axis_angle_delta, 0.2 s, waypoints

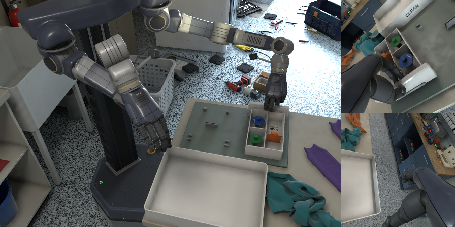R 589 -180 335, 0 0 -100, 100 0 0, 96, tips 15 -12 123, 21 106 124, 4 106 125, -13 107 122, -28 104 102. L 565 379 75, 1 2 -100, -56 83 1, 9, tips 15 -33 124, 24 -57 125, 7 -57 125, -10 -43 56, -22 -42 51. Base. Camera 1114 -493 970, -59 42 -68, 62 78 -6

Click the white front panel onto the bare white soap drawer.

right position: -0.1 0.0 0.1; rotation: 0.58 -0.82 -0.04 0.1
left position: 0.0 0.0 0.4; rotation: -0.24 0.92 -0.32 0.1; gripper: 1.2; thumb: 0.0 0.2 0.0; index: 0.0 -0.2 0.0; middle: 0.1 -0.2 0.0; ring: 0.0 0.1 0.0; little: 0.1 0.1 0.1
base: 0.0 0.0 0.0
